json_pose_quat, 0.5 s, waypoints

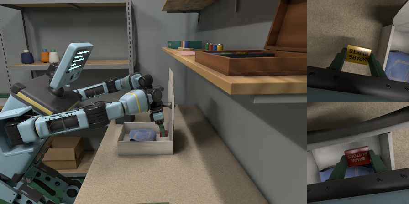R 712 -57 88, 24 0 -97, -1 -100 0, 54. L 672 214 113, 24 -3 -97, -11 -99 0, 54. Base. Camera 650 -1147 561, 1 96 -27, 100 -2 -1
{"right": {"position": [0.712, -0.057, 0.088], "rotation": [0.000, 0.993, -0.004, 0.121], "gripper": 0.054}, "left": {"position": [0.672, 0.214, 0.113], "rotation": [0.009, 0.991, -0.056, 0.124], "gripper": 0.054}, "base": [0.000, 0.000, 0.000]}

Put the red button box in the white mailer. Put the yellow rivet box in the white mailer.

{"right": {"position": [0.711, -0.057, 0.062], "gripper": 0.049}, "left": {"position": [0.671, 0.214, 0.114], "rotation": [0.009, 0.991, -0.057, 0.124], "gripper": 0.049}}
